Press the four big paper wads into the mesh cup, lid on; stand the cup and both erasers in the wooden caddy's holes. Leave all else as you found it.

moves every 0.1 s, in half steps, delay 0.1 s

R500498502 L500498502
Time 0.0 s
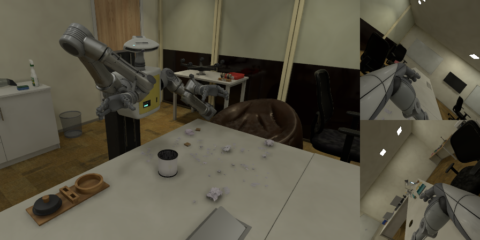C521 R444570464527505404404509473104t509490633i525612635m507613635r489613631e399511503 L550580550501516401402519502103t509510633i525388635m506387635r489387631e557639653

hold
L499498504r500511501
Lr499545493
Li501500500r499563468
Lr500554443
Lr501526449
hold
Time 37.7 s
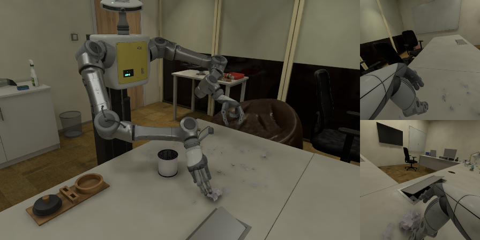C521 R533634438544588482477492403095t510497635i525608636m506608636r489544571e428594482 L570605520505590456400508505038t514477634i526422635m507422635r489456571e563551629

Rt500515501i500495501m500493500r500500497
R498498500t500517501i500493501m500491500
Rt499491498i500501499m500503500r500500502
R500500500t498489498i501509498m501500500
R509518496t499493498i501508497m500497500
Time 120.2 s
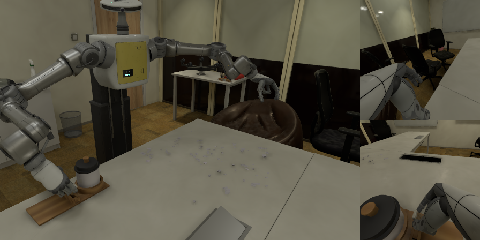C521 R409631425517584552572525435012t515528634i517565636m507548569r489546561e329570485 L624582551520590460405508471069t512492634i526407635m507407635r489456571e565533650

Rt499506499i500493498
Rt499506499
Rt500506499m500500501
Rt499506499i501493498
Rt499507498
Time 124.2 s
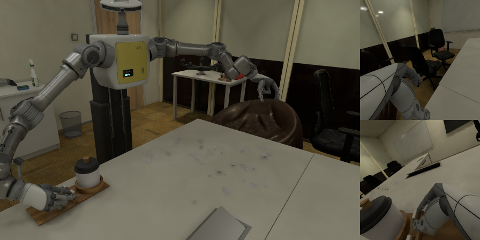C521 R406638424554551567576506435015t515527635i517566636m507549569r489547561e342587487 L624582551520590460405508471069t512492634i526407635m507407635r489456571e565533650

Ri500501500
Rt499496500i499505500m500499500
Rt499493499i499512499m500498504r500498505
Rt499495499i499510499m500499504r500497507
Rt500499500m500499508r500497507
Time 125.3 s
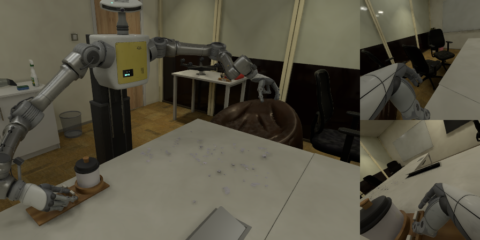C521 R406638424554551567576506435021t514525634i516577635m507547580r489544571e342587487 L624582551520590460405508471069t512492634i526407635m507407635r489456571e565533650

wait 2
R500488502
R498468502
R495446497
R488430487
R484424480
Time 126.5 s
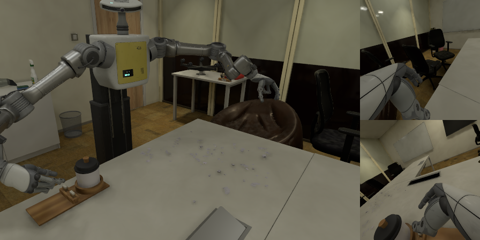C521 R401614417554551567576507435021t514525634i516577635m507547580r489544571e335575483 L624582551520590460405508471069t512492634i526407635m507407635r489456571e565533650

R500494502
hold
hold
hold
hold
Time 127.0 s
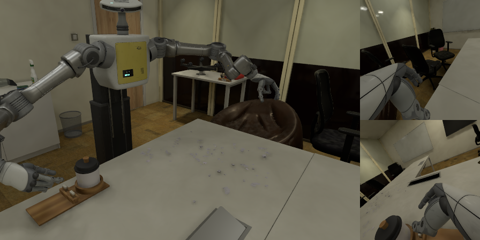C521 R401613417554551567576506435021t514525634i516577635m507547580r489544571e335575483 L624582551520590460405508471069t512492634i526407635m507407635r489456571e565533650

hold
hold
hold
hold
hold
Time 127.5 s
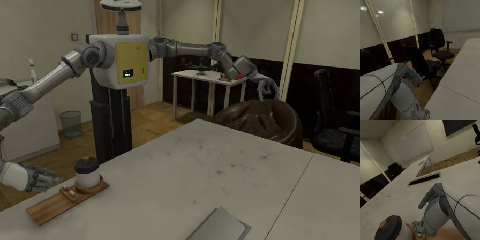C521 R401614417554551567576506435021t514525634i516577635m507547580r489544571e335575483 L624582551520590460405508471069t512492634i526407635m507407635r489456571e565533650

done
